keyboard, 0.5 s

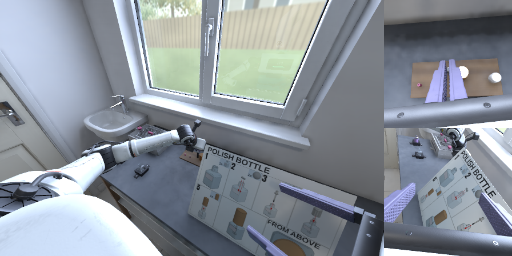R 181 315 142, -50 44 75, 78 -16 61, 128. L 35 514 559, 25 81 53, 91 0 -42, 6. Base. Camera 590, 0 55 84, 100 0 0

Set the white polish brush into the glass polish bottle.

L> a3 r43 x6
